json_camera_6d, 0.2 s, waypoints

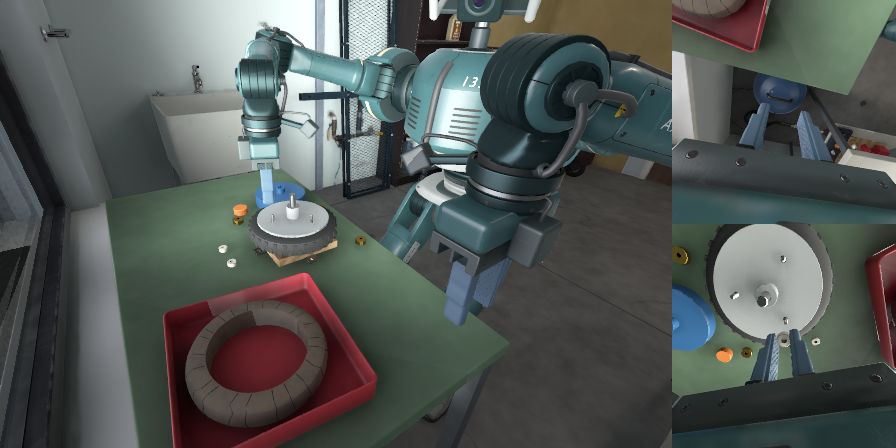R -133 -58 649, -3 85 52, 21 52 -83, 16. L 139 80 340, -2 86 52, 82 -28 49, 36. Base. Camera 412, 3 -86 -52
{"right": {"position": [-0.133, -0.058, 0.649], "rotation": [0.976, -0.083, 0.201, 0.215, 0.517, -0.829], "gripper": 0.016}, "left": {"position": [0.139, 0.080, 0.340], "rotation": [-0.567, -0.435, 0.700, 0.823, -0.277, 0.495], "gripper": 0.036}, "base": [0.000, 0.000, 0.000]}

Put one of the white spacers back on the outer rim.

{"right": {"position": [-0.126, -0.056, 0.648], "rotation": [0.968, -0.101, 0.230, 0.249, 0.514, -0.821], "gripper": 0.012}, "left": {"position": [0.139, 0.079, 0.340], "rotation": [-0.567, -0.435, 0.700, 0.824, -0.277, 0.495], "gripper": 0.036}, "base": [0.000, 0.000, 0.000]}
